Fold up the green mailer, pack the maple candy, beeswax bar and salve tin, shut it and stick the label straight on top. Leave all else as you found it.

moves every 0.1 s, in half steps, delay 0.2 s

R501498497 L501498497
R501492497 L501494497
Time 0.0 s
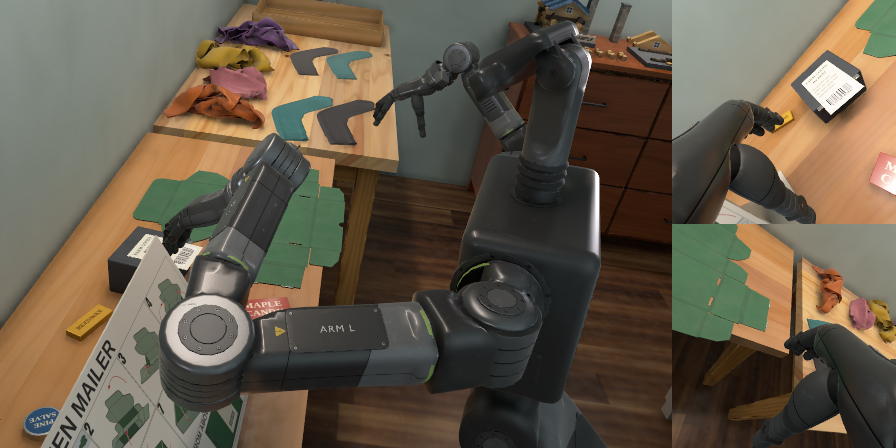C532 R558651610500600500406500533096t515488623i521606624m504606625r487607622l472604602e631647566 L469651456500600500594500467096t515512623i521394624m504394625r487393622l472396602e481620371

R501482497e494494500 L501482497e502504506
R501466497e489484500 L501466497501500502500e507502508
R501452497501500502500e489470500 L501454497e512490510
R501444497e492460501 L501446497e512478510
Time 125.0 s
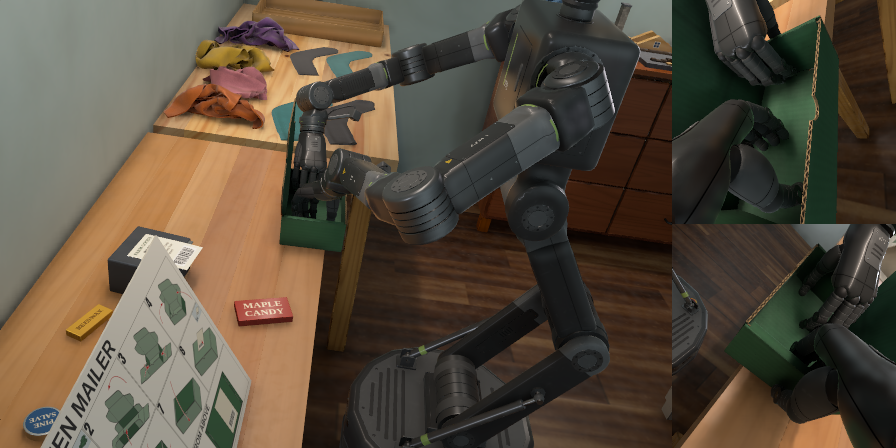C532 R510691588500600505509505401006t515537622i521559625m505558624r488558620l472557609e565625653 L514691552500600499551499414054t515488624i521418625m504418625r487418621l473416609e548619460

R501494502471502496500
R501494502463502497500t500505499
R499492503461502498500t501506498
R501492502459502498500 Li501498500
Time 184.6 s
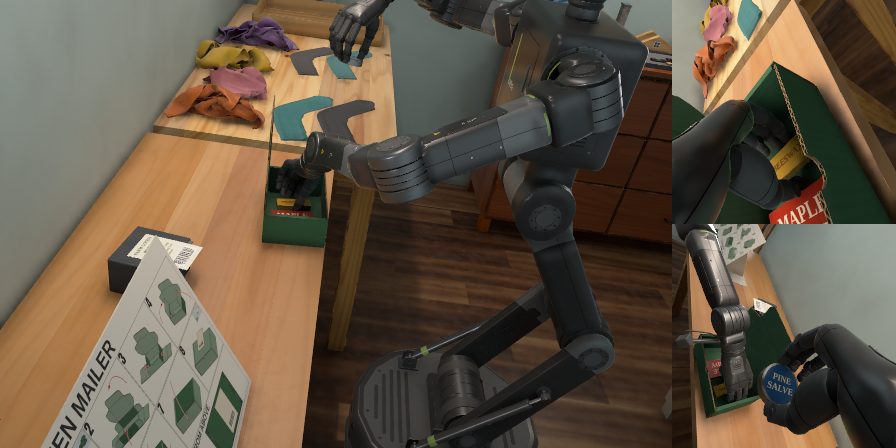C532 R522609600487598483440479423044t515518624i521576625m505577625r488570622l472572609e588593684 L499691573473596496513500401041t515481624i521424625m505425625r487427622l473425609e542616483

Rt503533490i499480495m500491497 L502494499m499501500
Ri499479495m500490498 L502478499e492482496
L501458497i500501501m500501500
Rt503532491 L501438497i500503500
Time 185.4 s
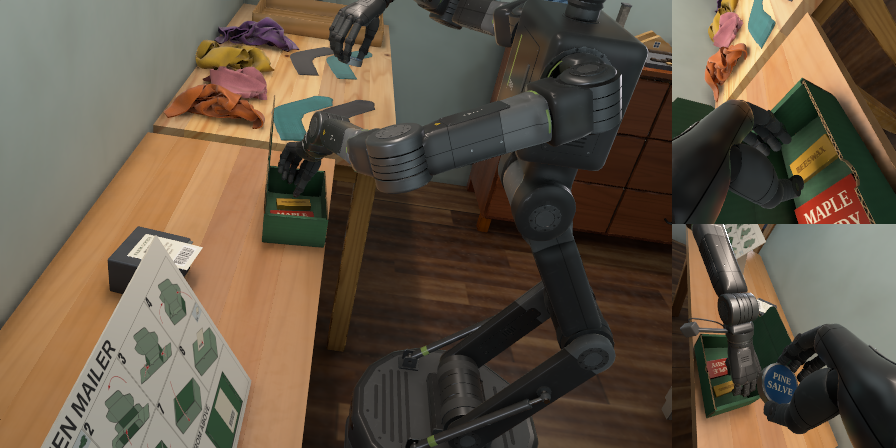C532 R522609600487598483440479423043t515518624i521576625m504577625r488570622l472572609e588593684 L499678573472596496513500401039t515480624i521426625m504426625r487426622l473425609e540610480

Rt502527493 L502476499
Rt502523495i499484497m501492498
Rt501518496i499486497m500494498
hold
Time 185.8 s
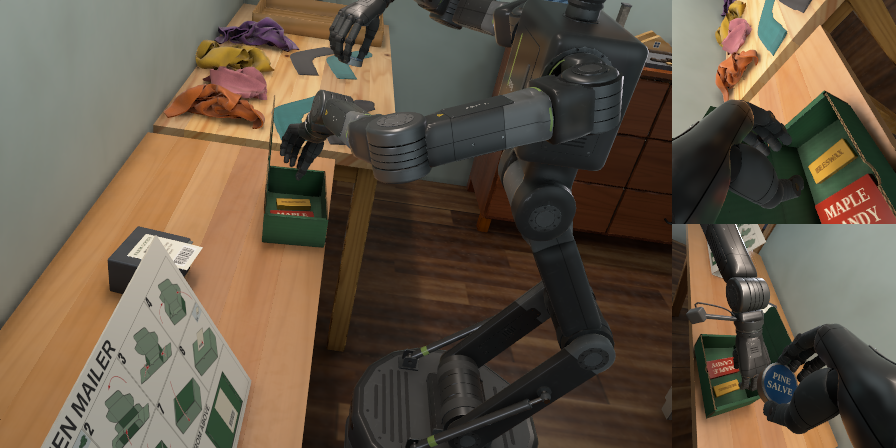C532 R522609600487598483440479423044t515518624i521577625m504577626r488570622l472572609e588593684 L499669573473596496513500401038t515480624i521427625m504426625r487426622l473425609e538605478

R490514474504490499500 L511494477501494497500
R470542437507474495500t502523495i499485497m501493498 L526490443502486493500
R454564406511464494500t502529492i499482496m501492498 L537490416503478490500
R450572399512462493500t503533491i499479496m501491498 L540490408502476489500e531490416
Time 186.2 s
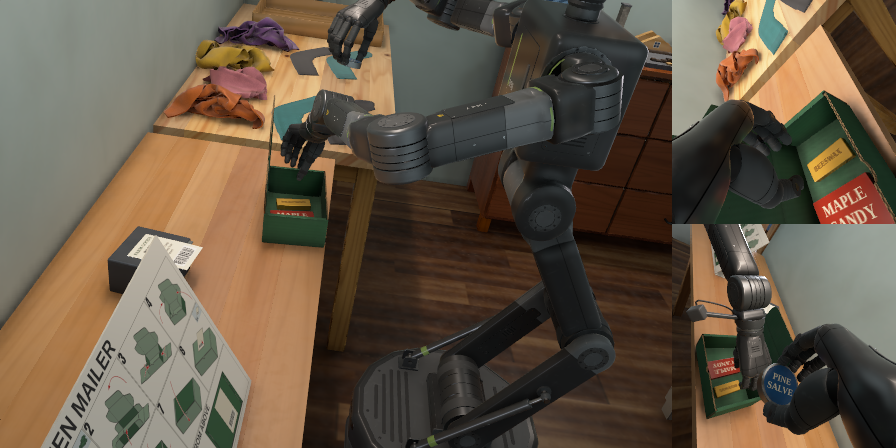C532 R521611597488598484443480420044t515517624i521576625m504576625r488570622l472572609e586594683 L501668571474596496516500401038t515480624i521427625m504426625r487426622l473425609e538605477

R455572408511464496500t503535490i500478495m501490498 L541488410502476489500
R461572418509466497500 L542486414502476489500
R466572427510470498500t503534490 L545488415504476488500
R468574431510472498500t503532490 L544488413504476488500
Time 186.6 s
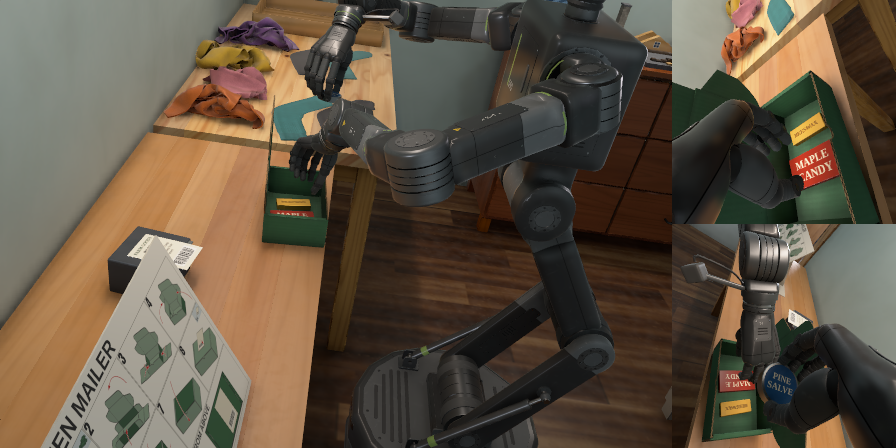C532 R511626578497599489465489407043t515519624i521577626m504577625r488570622l472572609e567602667 L508666553482598494531500405038t515480624i521427625m504426625r487426622l473425609e545603461

R470574437509476501500t503530491i498479495m500490497 L542488412505474490500
R472574442506478500500t502529492i498480495 L540488413505474490500
R477574451506480500500t502528493e473520440 L540488413505476490500
R483576459506484500500i499481496m501491498 L540488413505476490500
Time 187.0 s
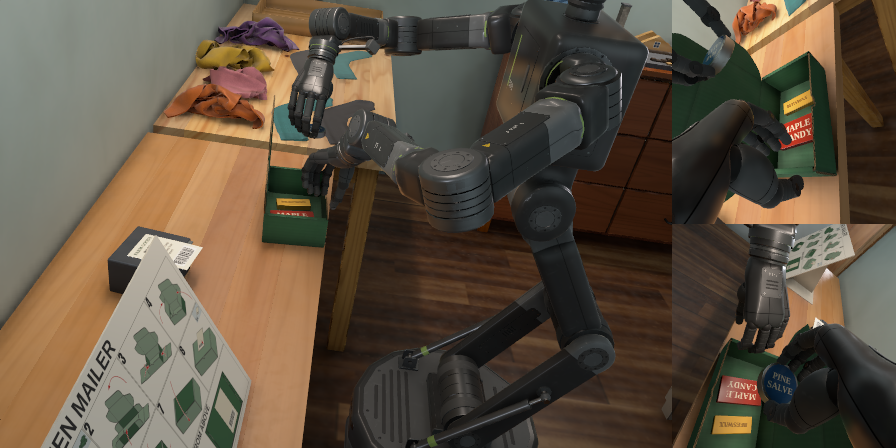C532 R505641565500600496483496402043t515519624i521577626m504577625r488570622l472572609e556608651 L517664535490599495548501412038t515480624i521427625m504426625r487426622l473425609e556603445

R486574469505488502500t502528493 L542488414507476489500
R489574476503490501500 L542488414507476489500
R493574486t502527493 L532490437504482492500
R498578494501496502500i499482496 L517494470
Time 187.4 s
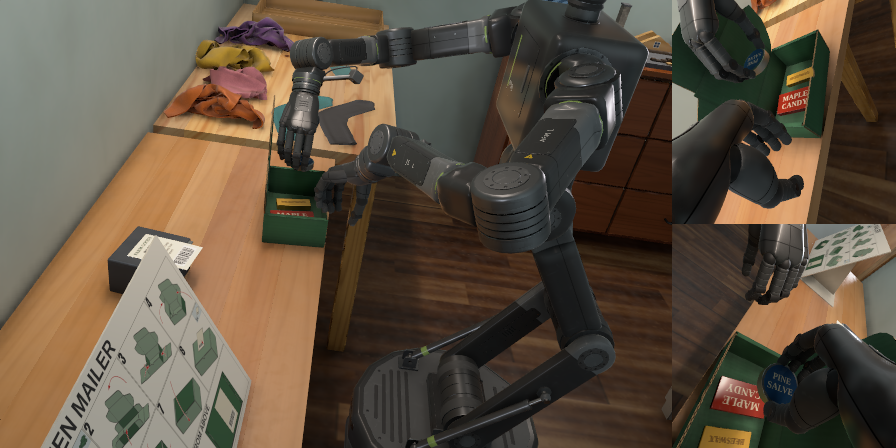C532 R501657557500600500494500400044t515518624i521576625m504577625r488570622l472572609e551612640 L525662517497600499562501421038t515480624i521427625m504426625r487426622l473425609e571599431

R500580500 L505498496500498500500
R500584504
R501574502 L501498504
R503562501
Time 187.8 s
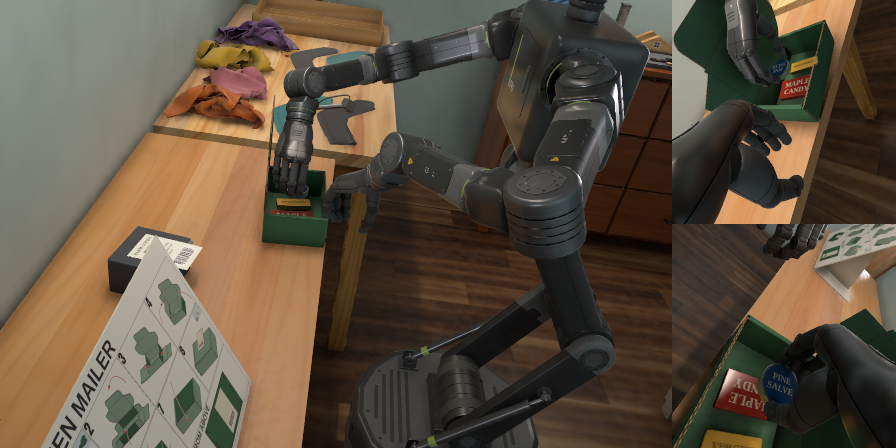C532 R500673556500600500496500400044t515518624i521577625m504577625r488570622l472572609e552619634 L529662511500600500567500425038t515480624i521427625m504426625r487426622l473425609e579596425

R502546499t502528493i500481496
R503536501e502510489
R503522501
L501498502
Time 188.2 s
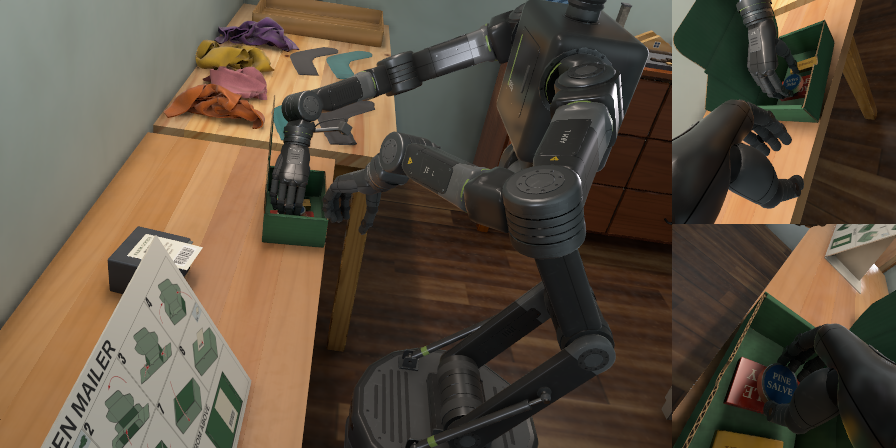C532 R500685555500600500496500400044t515518624i521576625m504577625r488570622l472572609e555625631 L529661511500600500567500425038t515480624i521427625m504426625r487426622l473425609e579596425

Rt502519496i498486497m500494498
Rt502520495i498485497m500493498
Rt502519496i499486497
Rt502522495i499485497
